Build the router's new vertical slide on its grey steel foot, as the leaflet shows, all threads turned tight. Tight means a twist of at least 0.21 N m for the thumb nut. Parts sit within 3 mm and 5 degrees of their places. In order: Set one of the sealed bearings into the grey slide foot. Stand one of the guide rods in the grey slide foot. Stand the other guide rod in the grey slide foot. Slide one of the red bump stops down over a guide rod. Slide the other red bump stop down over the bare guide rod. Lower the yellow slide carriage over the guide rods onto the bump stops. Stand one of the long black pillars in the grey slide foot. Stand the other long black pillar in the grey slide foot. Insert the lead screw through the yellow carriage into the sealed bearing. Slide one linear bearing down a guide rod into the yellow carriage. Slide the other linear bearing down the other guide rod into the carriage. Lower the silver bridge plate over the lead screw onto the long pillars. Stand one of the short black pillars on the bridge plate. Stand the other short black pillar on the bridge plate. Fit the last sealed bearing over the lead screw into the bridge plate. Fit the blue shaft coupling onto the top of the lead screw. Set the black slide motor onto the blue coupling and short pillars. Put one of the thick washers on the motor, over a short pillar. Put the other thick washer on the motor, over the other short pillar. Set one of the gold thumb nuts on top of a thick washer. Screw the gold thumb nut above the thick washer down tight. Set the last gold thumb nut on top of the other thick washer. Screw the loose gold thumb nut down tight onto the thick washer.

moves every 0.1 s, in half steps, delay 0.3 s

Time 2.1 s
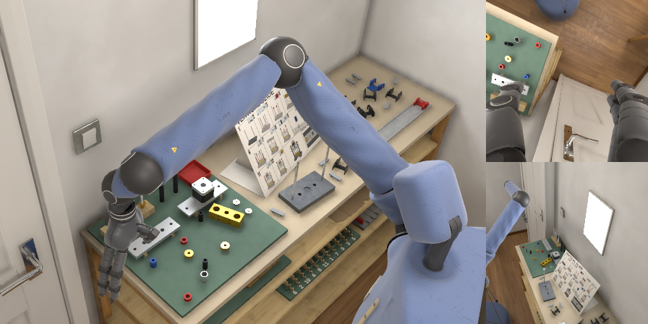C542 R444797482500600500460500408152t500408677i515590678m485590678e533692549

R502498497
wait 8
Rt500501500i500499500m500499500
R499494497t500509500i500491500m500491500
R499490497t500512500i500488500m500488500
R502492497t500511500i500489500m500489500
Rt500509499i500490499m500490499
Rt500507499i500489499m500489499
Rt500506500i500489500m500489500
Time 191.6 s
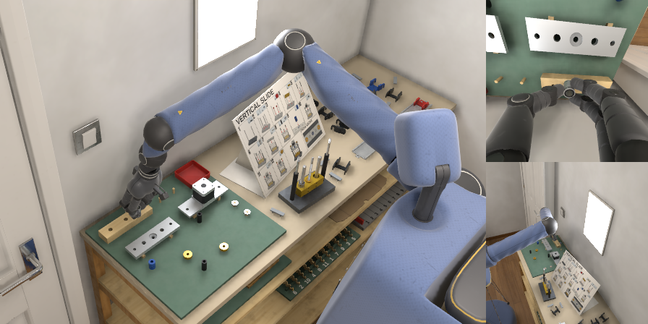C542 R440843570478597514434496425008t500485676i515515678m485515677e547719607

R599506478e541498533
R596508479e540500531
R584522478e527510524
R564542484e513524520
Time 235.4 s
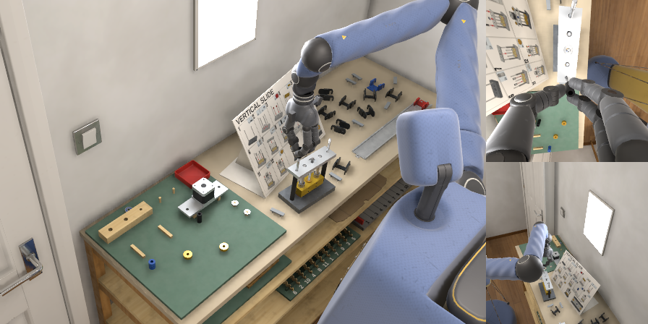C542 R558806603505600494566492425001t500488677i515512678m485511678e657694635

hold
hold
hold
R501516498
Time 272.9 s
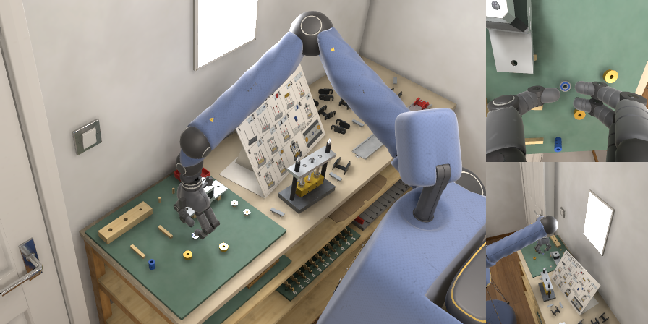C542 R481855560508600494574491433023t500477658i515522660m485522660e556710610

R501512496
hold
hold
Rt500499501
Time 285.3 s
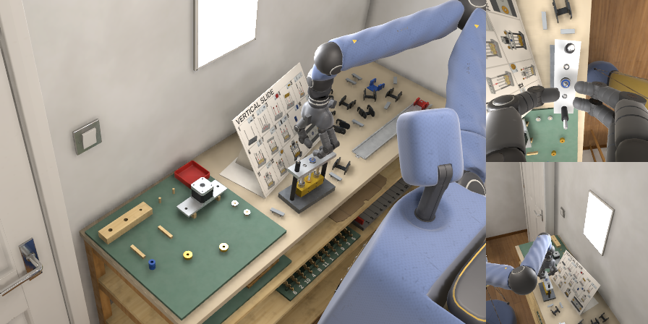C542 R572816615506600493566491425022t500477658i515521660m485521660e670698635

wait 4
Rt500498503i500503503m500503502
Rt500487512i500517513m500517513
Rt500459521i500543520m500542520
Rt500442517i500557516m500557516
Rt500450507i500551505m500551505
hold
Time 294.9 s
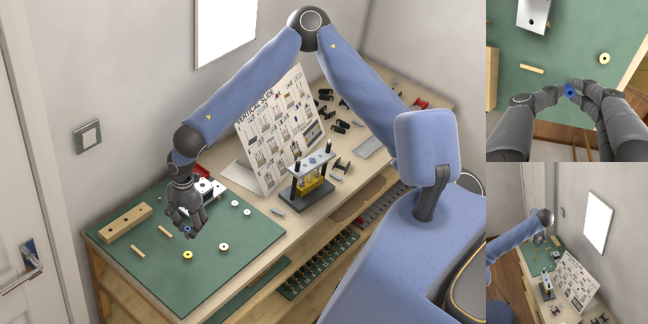C542 R477838549504600498587495451007t500486677i515515678m485516678e553700602

R581448554501508498500e594470543
R581446554501508498500e597472540
R581448554501508498500e598474536
R581448554501508498500e601476532
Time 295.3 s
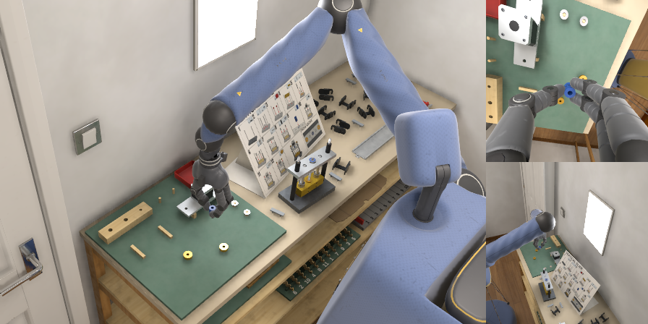C542 R495827562504600497584495446007t500486677i515515678m485516678e573692613

R579448555501508498500e604478529
R581450556501510498500e605482525
R582452556501510498500e606486521
R583456555501508498500e609490518
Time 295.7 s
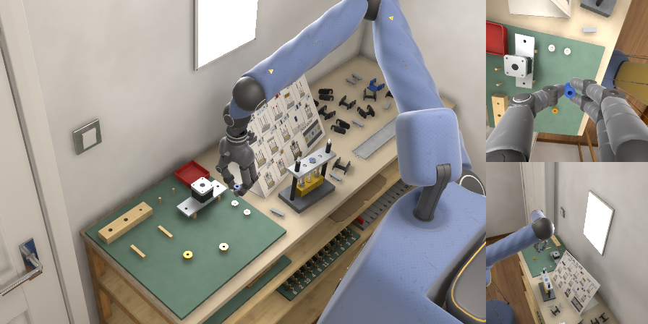C542 R512816574504600497581495441007t500486677i515515678m485516678e596686621

R584460557501508496500e608496515
R586466559501508496500e609502516
R588470560501510498500e612508515
R590478560501510498500e610514512
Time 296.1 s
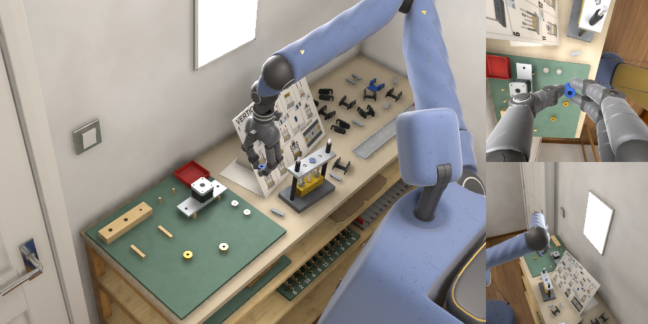C542 R530807586503600496577495436007t500486677i515515678m485516678e621682626

R589484562501510498500e609522512
R589496562501510498500e605530511
R588506560502508499500m500495498e599538509
R579524555503508497500e583546513
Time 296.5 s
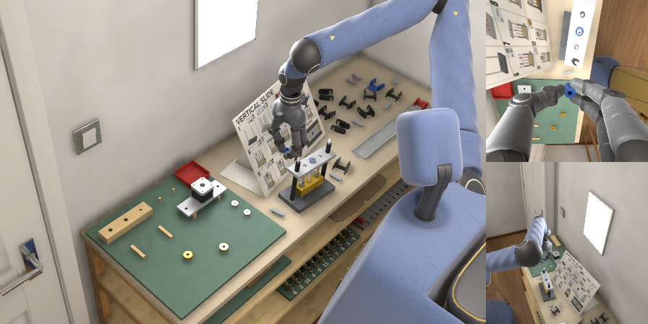C542 R550802600503600496572495431007t500486677i515515678m485516678e646683629

R565550544501506496500e561552518
R542558529501504498500e537546518
R519550513502502499500e513532514
R506532502
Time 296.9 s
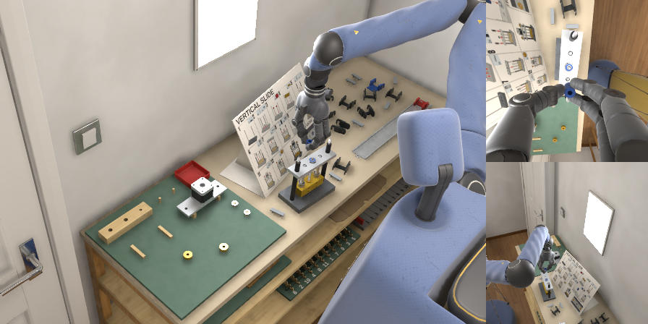C542 R568805613503600495567494426007t500486677i515515678m485515678e668691631

hold
hold
hold
hold
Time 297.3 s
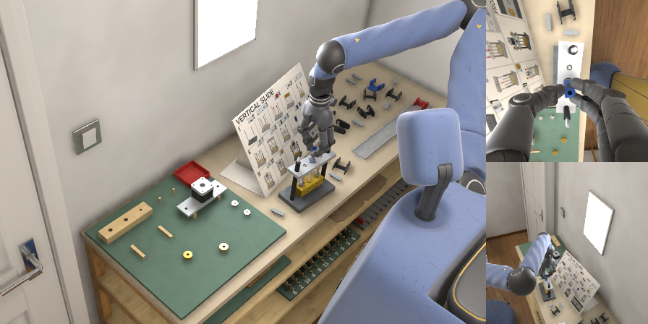C542 R572815616504600496566494425007t500486677i515515678m485515678e672698634

R501500498
R499504498
R499506496
R501508496
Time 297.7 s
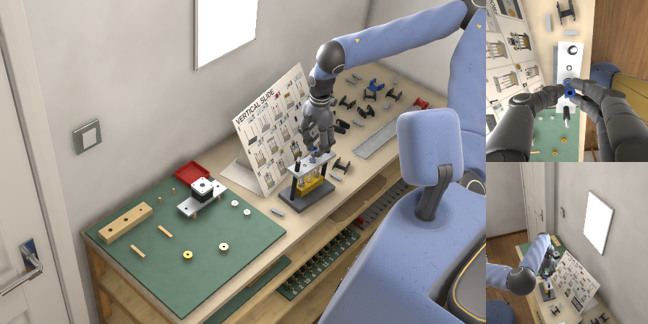C542 R572815616504600496566494425007t500486677i515515678m485515678e672698634

R501508496
R501508496
R501506498
R499506498
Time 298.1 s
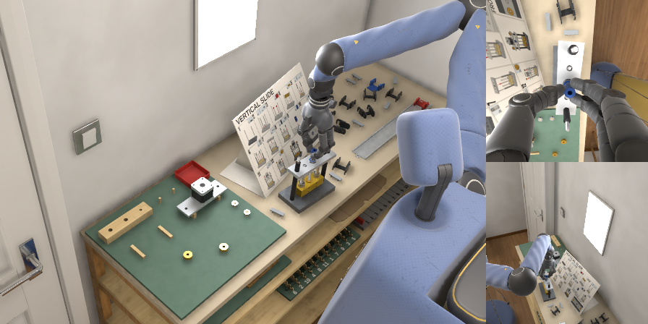C542 R572817616504600496566494425007t500486677i515515678m485515678e672699635

R499508498
R501508498
R501504498
hold
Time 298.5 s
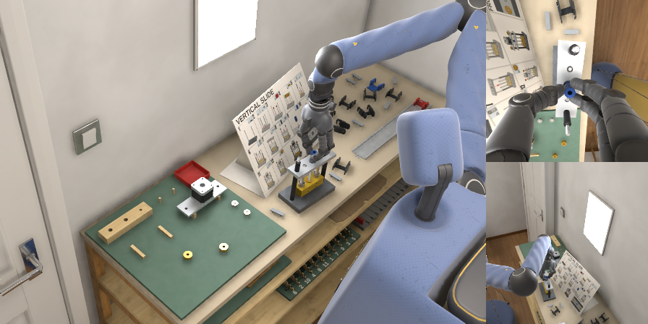C542 R572819616504600496566494425007t500486677i515515678m485515678e671700635

hold
hold
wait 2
R499496496
hold
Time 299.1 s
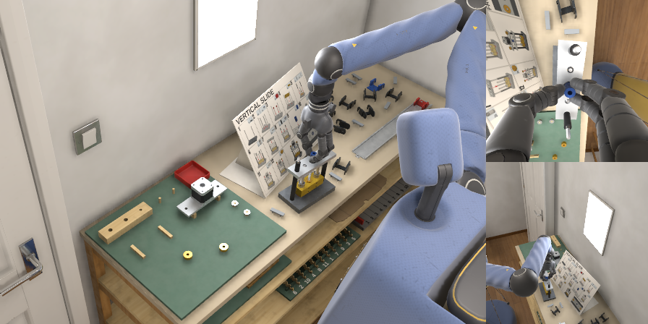C542 R572821616504600496566494425007t500486677i515515678m485515678e671701636

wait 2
Rt500503499i500498499m500497499
Rt500501500i500499500m500499500
Rt500498500i500502500m500502500
Rt500497500i500503500m500503500
Rt500496500i500504500m500504500
hold
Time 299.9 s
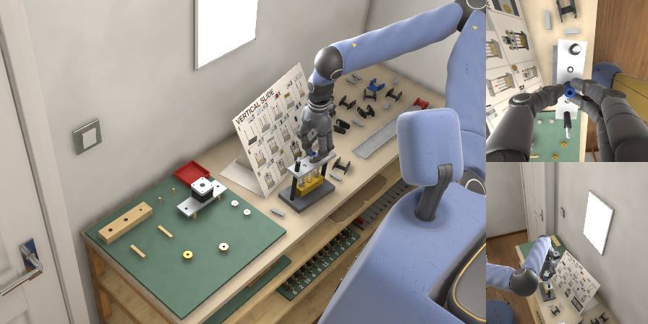C542 R572821616504600496566494425008t500485677i515515678m485516678e671701636

Rt500497500i500501500m500501500
hold
hold
hold
R501476496t500496500i500504500m500503500
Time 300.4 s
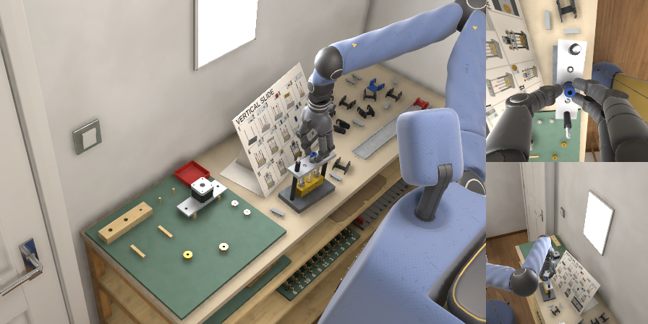C542 R572821616504600496566494425016t500480677i515519678m485520678e671701636

R497452495t500488499i500512500m500511500e513482489
R484428492t500480499i500520500m500520500e503464482
R464418489t500475500i500525500m500525500e482456481
R435432481500498500500e450456487
R411458477500496500500e420460492
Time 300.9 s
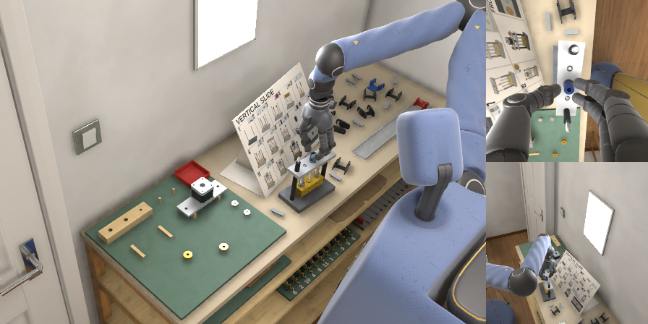C542 R572816616504600496566494425024t500476677i515522678m485522678e672699634

R397480475502496501500e402468495
R395494475e398478496
R395502473501496502500e398488496
R398510472e400496497
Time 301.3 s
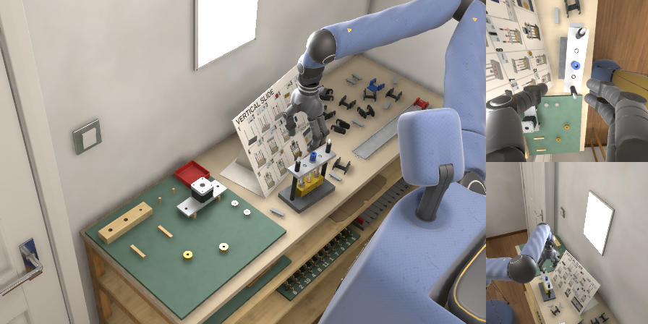C542 R559802613504600496568495426071t500452677i515546678m485546678e660688631

R397516473501496504500e400502497
R397520473501496504500e398508494
R397526473e397514492
R399532474501496502500
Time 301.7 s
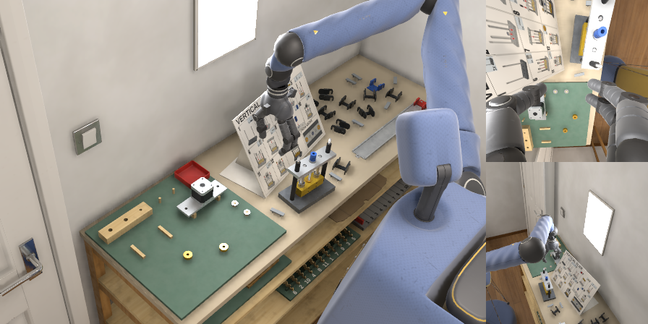C542 R536803608504600497569495428073t500451677i515547678m485547678e636684629

R401536476
R403540475501496504500
R407546476e406534486
R412554479503498503500e409536485
